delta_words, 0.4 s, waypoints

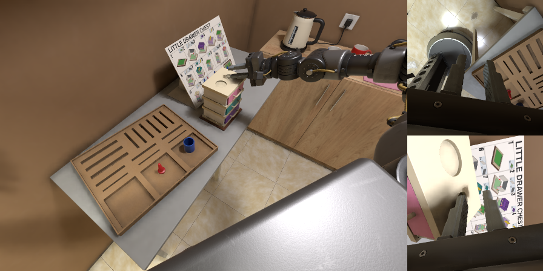R 115 420 639, -81 39 44, -34 -92 19, 23. L -495 294 80, 0 100 0, 9 0 100, 26. Base. Camera 642, 0 79 61, 100 0 0

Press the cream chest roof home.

R right 48 down 2 away 23 tipaway 8 tipleft 15 L away 2 tipaway 0 B500500500
